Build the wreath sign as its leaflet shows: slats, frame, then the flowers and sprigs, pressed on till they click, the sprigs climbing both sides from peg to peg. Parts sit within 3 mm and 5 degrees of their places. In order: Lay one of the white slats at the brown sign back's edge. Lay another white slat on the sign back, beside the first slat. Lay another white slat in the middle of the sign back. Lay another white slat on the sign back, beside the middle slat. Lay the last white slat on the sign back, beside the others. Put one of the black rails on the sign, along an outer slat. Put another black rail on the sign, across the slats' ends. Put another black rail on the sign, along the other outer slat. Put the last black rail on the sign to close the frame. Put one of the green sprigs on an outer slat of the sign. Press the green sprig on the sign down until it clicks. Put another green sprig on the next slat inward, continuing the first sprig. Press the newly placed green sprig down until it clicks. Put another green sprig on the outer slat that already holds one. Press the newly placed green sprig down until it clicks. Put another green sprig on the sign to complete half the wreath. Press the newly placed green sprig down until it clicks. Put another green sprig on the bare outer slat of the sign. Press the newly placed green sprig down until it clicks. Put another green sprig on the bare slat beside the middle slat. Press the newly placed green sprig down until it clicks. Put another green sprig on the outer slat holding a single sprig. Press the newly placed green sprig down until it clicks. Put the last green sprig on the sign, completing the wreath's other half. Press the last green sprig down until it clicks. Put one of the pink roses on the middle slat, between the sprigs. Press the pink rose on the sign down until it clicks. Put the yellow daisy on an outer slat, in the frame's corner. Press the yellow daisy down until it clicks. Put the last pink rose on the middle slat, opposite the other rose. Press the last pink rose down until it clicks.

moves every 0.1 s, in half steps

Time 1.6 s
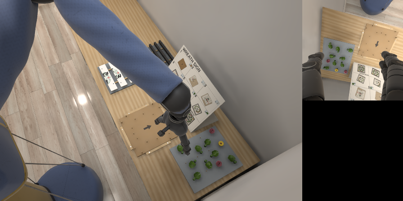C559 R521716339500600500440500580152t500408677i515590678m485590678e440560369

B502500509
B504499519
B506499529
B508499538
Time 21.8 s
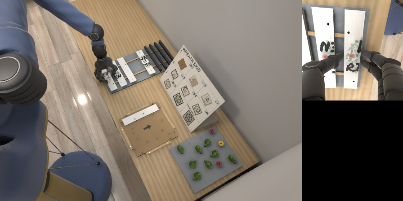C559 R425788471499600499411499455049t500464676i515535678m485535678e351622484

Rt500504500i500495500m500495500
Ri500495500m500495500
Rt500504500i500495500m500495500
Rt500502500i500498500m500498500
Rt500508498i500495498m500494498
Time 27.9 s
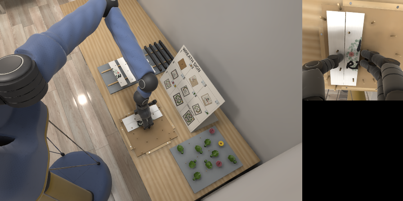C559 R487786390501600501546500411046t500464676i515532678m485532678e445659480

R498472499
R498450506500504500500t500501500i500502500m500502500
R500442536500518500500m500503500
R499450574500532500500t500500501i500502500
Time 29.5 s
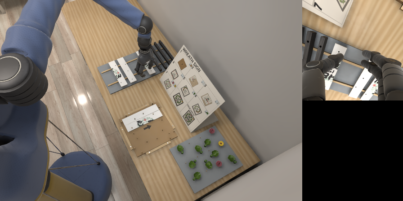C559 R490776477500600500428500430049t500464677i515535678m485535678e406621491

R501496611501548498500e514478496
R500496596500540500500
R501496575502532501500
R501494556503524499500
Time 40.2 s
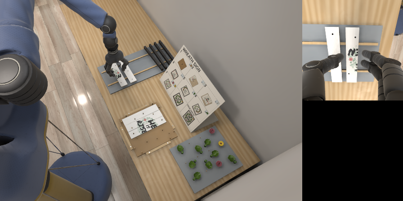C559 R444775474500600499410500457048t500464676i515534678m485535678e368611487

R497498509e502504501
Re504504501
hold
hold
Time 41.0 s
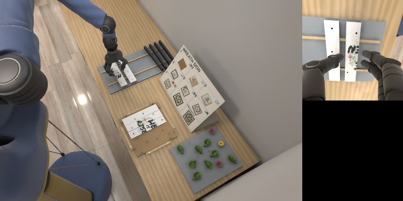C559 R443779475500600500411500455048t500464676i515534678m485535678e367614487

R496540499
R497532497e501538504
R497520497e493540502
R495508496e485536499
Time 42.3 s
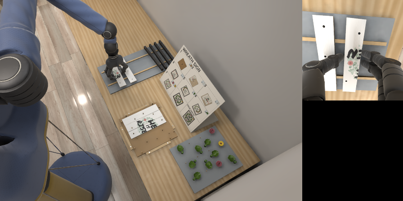C559 R442788475499600500411499455048t500464676i515534678m485535678e364626488

Rt500504500i500496500m500496500
R499498497i500496500
Rt500499500i500501500m500496500
Ri500501500m500500501
Rt500505499i500496499m500497499
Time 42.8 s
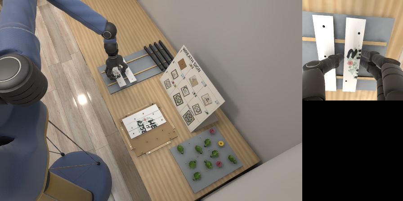C559 R442788475499600500411499454045t500465676i515533678m485531678e364626488

Rt500512497i500491498m500493498
Rt500517496i500487497m500489497
hold
Rm500489497
hold
R498490499
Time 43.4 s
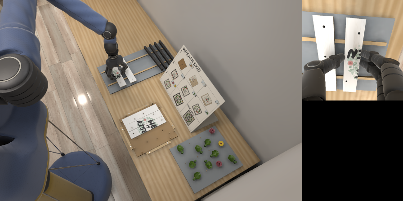C559 R442788475499600500411499455040t500468676i515531677m485530677e364626488

R499482497
R499464496
R503452486500506500500
R519458452500522500500
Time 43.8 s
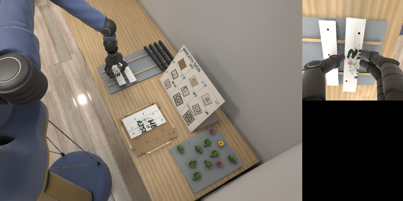C559 R443781473500600500409500458040t500468676i515531677m485530677e363622487

R539476414500538500500
R551492391500546500500
R555496386499550502500e575546516
R554498383497552501500e572556513
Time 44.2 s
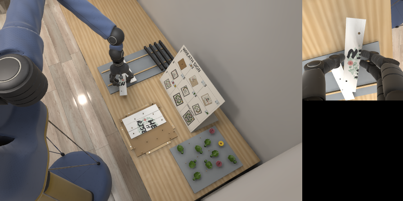C559 R454779451499600500400499490040t500468676i515531677m485530677e376624490

R552496385498552499500e592542511
R552496385501550498500e617528510
R554494383501550498500
R555500382498552499500
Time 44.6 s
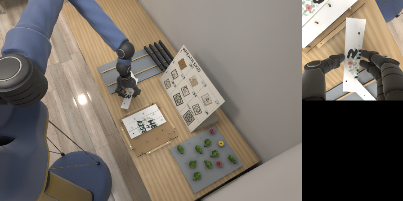C559 R465779427500600500404500527040t500468676i515531677m485530677e399631492

R553496385498552499500
R553498385500550500500
R552498383500550500500
R554496383500550500500
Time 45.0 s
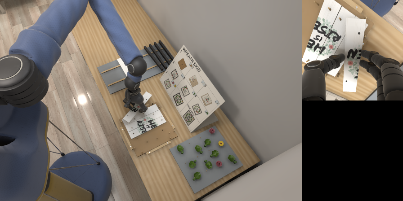C559 R477779403500600500421500561040t500468676i515531677m485530677e429638488

R554496383500550500500
R553496387500550500500
R550498390500548500500
R543502403501538498500
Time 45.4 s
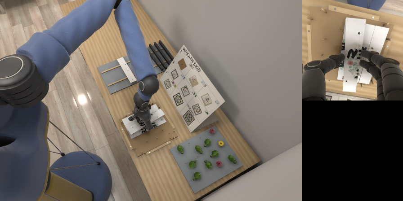C559 R488779380500600500447500585040t500468676i515531677m485530677e461644476

R536506417499526497500
R528510438498514499500
R519510458
R509506475
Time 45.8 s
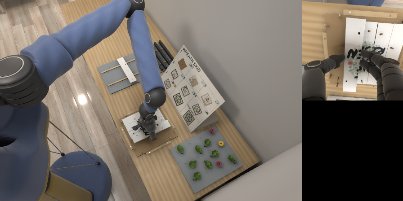C559 R494782368500600499455500589040t500468676i515531677m485530677e476650466

hold
hold
hold
R499500497
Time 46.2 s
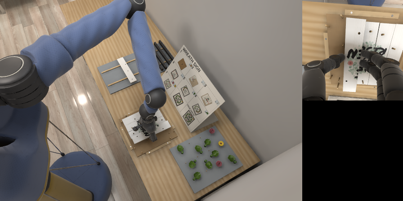C559 R494782368500600499454501589040t500468676i515531677m485530677e477650465

R497504497502496501500
R496508499503494503500
R496510499
R497510497
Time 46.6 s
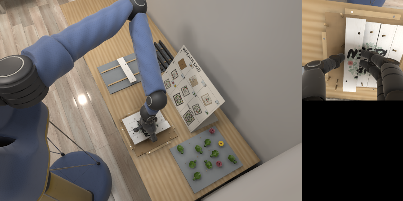C559 R493784368498600501452499588040t500468676i515531677m485530677e479651464

R497508497
R498508499
R498508499
R499508497
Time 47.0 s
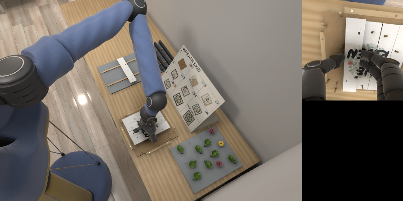C559 R493787368498600501452499588040t500468676i515531677m485530677e479653463

R499508497
R499496497
R499496497
hold
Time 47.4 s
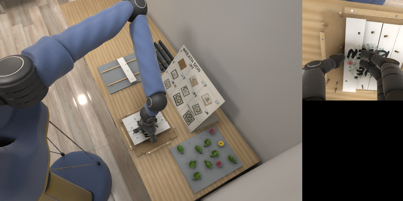C559 R493787368498600501452498588040t500468676i515531677m485530677e479653463

hold
hold
hold
Rt500510498i500492499m500493499
Rt500502500i500498500m500498500
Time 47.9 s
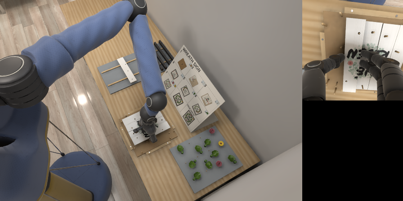C559 R493787368498600501452499588041t500467676i515531678m485530677e479653463

Rt500499500i500501500m500501500
Rt500498500i500502500m500502500
Ri500502500m500502500
hold
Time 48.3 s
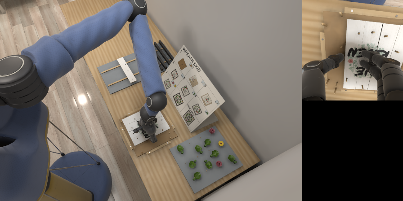C559 R493787368498600501452499588045t500465677i515533678m485532677e479653463

hold
Rm500501500
R499490497m500501500
R498468499i500501500
R495450509500496500500t500499500m500501500
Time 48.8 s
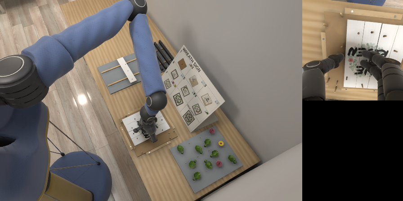C559 R494784368499600501452499588046t500465677i515533678m485533677e479651464

R484444539500484500500i500501500m500502500
R473452575500470500500i500501500
R465472604501460498500t500499500
R462490618501454498500m500501501
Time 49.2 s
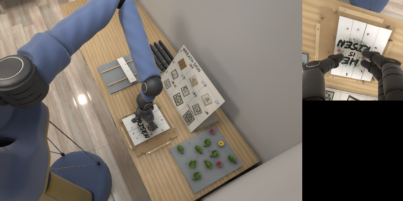C559 R489775382499600500436499577048t500464677i515534678m485534677e462642475

R459498621500452500500
R460498619500452500500
R462498620501452498500
R462498620503452499500
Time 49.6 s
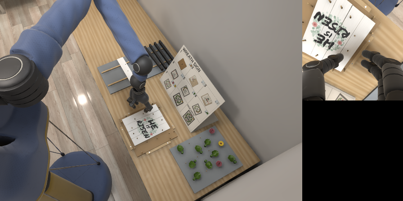C559 R481775408499600500414499550049t500464677i515534678m485535678e431636487

R462498620502452501500
R462498620500452500500
R461498622501452498500
R461498622503452499500
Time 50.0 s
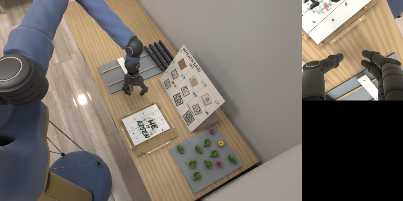C559 R473775434499600500402499517049t500464677i515534678m485535678e402631492

R462496620503452499500
R462496620501452498500e408486495
R462498620500452500500
R462498612500456500500
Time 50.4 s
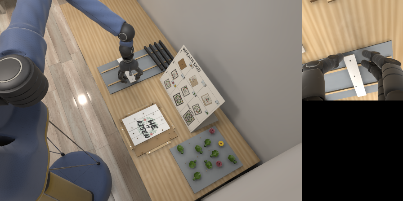C559 R465775460500600500402499482049t500464677i515534678m485535678e382627491

R466496601503460499500
R472496585503466499500
R478498567502472501500
R484498545500480500500
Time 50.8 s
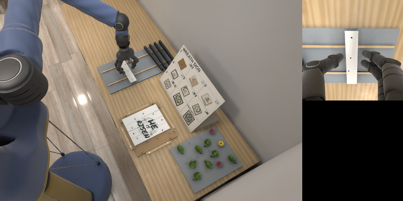C559 R460775479500600500409500458049t500464677i515534678m485535678e371627489

R490498522
R495496507
hold
hold
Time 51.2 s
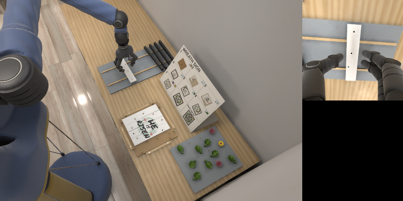C559 R459775482500600499411500454049t500464677i515534678m485535678e369627489

R499516497
R499536497e520530505
R499548496499500502500
R499546497
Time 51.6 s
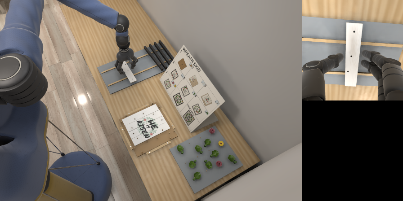C559 R459783482499600499411499454049t500464677i515534678m485535678e371631489

R499536497
R499524497
hold
R497502497
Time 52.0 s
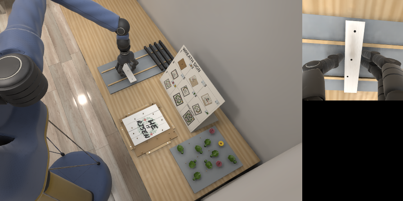C559 R459788482499600499411499454049t500464676i515534678m485535678e372636490

hold
hold
Rt500504500i500496500m500495500
Rt500505500m500494500
Ri500496500
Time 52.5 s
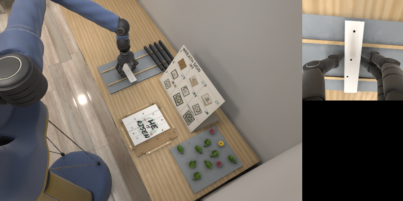C559 R459788482499600500411499454045t500464677i515532678m485532678e372636489

Rt500505500i500496500m500494500
Rt500501500i500496501m500499500
Rt500506498i500497499m500495498
Rt500513496i500493498m500491497
Rt500518494i500490496m500488496
Rt500517495i500490497
Rm500488497
R497496497t500516496
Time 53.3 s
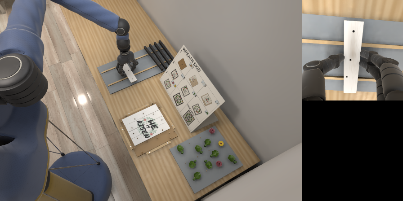C559 R459788482499600499411499454040t500466676i515529678m485529678e372636489

R497490497
R499480497
R501462496500498500500
R505448485500492500500
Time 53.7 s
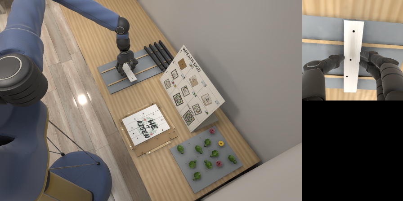C559 R459784482499600499411499454040t500467676i515529678m485529678e371634489

R520456443502478501500
R537478401502462501500e544518507
R548494377500454500500e563536508
R552498372500450500500
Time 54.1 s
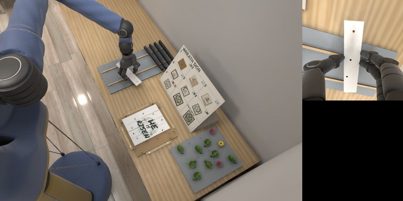C559 R466779465499600500425500434040t500467676i515529678m485529678e378635490

R550498371500450500500
R550496371500450500500
R549496373500450500500
R547498373500450500500e611552493
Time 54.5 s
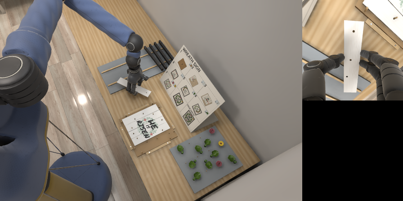C559 R476779438500600500453500411040t500467676i515529678m485529678e395646491

R550498371500450500500e619550489
R550496371500450500500e628550480
R550496371499450502500
R550496371499450502500
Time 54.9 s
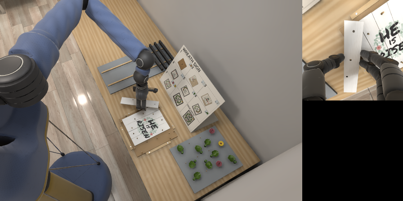C559 R487779411500600500488500401040t500467676i515529678m485529678e421656488

R549498373500450500500
R549496373502450501500
R547496373502450501500
R548498377502454501500
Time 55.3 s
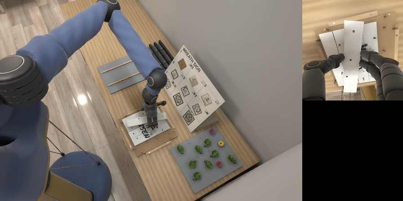C559 R498779385499600500525500403040t500467676i515529678m485529678e450666477

R541502389500462500500
R535504406500470500500
R525508428501484498500e581500450
R518510449501494498500e571474462
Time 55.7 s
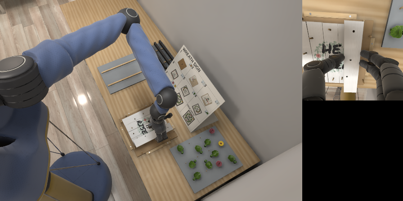C559 R506781365500600500545500411040t500467676i515529678m485529678e472670463

R507508473e542476479
hold
hold
hold
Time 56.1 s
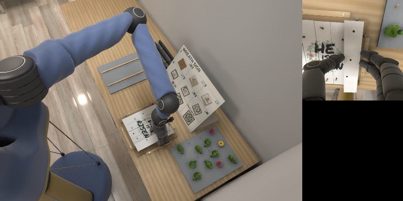C559 R507782362500600500545500411040t500467676i515529678m485529678e478667461

hold
hold
R499500496498500499500
R499504496e499496504
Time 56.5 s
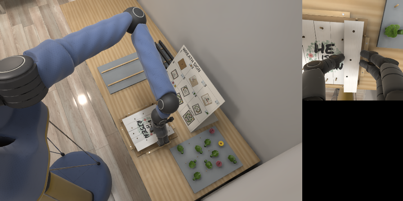C559 R507782362500600500545500411040t500467676i515529678m485529678e477667461

R499508497496502499500e498488506
R499508497e501488503
R499508497498500499500e502492501
R499508497e505494498
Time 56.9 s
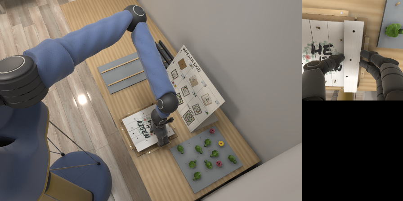C559 R508784361500600498545498411040t500467676i515529678m485529678e478665461

R498510499e503498497
R498508499e500500500
R499508497
R499496497
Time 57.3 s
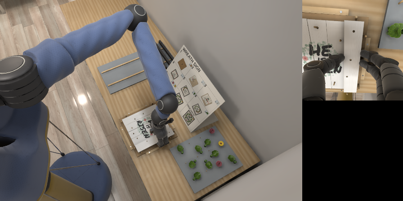C559 R508786362500600498545498411040t500467676i515529678m485529678e479664461

Ri500489497
R498498499
R498498499
hold
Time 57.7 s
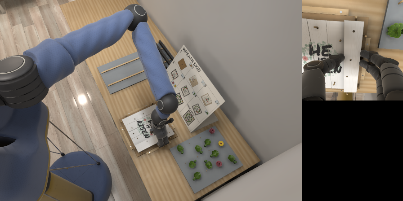C559 R508786362500600498545498411040t500467676i515529678m485529678e479664461

hold
Rt500514497
Rt500507499i500495499m500494499
Rt500499500i500501500m500501500
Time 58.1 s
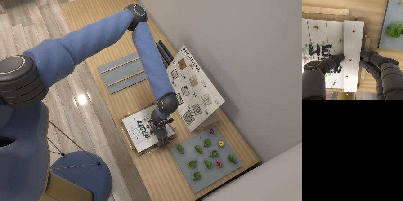C559 R508786362501600498545498411041t500466676i515530678m485530678e479664461

Rt500499500i500502500m500502500
Rt500497500i500503500m500503500
hold
hold
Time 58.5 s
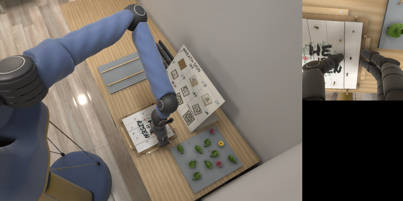C559 R508786362500600498545498411046t500464676i515533678m485533678e479664461

hold
Rt500499500
R499478497
R499450497
R496448499t500501500i500501500m500502500
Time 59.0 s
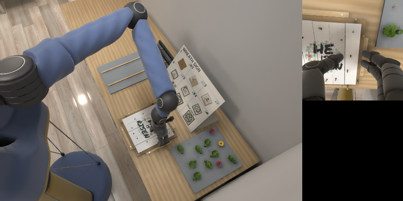C559 R508780362501600498545498411047t500463676i515533678m485533678e479661461

R496470499t500501500i500502500
hold
hold
hold
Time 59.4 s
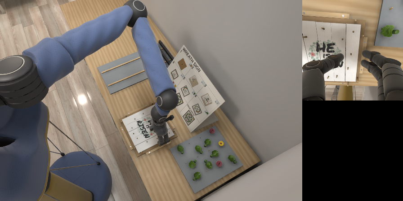C559 R508778362501600498545498411048t500464676i515535678m485535678e479659462

R499498497t500499500
R498492499t500504500i500495500m500494499
R497474508500502500500t500511500i500488500m500487499e505460504
R498462525500508500500t500511500e503426510
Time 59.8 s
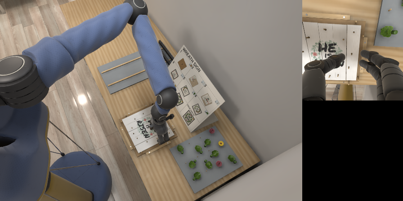C559 R507775363500600498544498410034t500471676i515528678m485527678e479656462

R498472565502520501500t500501500i500499500m500499500e465430539
R497488605500532500500t500504499i500497499m500497499e417454562
R495496628500538500500t500504500i500496500m500497500e394460573
R495498634501540498500t500504499i500496499m500497499
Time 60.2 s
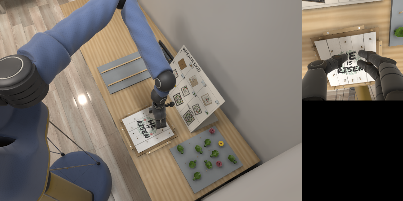C559 R507773385500600498522498402025t500476676i515523678m485523677e466643473

R496498630501540498500t500508497i500493498m500494498
R496498630501540498500t500501501i500498501m500499501
R496498630501540498500t500503500i500498500m500498500
R496498632501540498500t500507498i500495499m500495499
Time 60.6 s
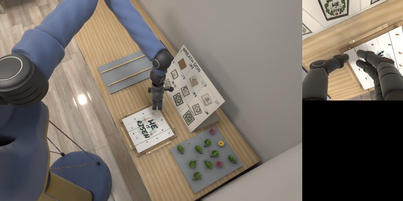C559 R507773413500600498493498400018t500480675i515520677m485520677e445634483

R496496632500540500500t500501500i500499500m500499500e416478527
R496496632502540501500t500496502i500502501m500502501
R496498632503540499500
R498498631501540498500
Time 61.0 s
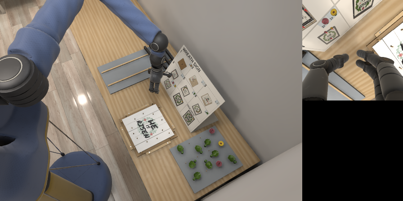C559 R506773442500600499464499407020t500478677i515520678m485520678e429627488

R496498630501540498500t500499500
R496496632503540499500e471468504
R496496632503540499500e485468501
R496496632501540498500e492476499
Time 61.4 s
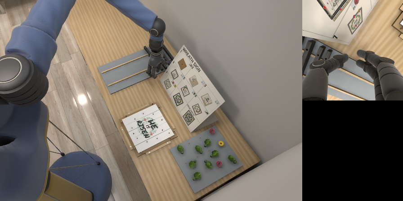C559 R506773470500600499439499421021t500478676i515521678m485521678e422620489

R496496630501540498500e496482499
R496496626503540499500e505486498
R496494613503536499500e514492496
R497496599503530499500e518496496
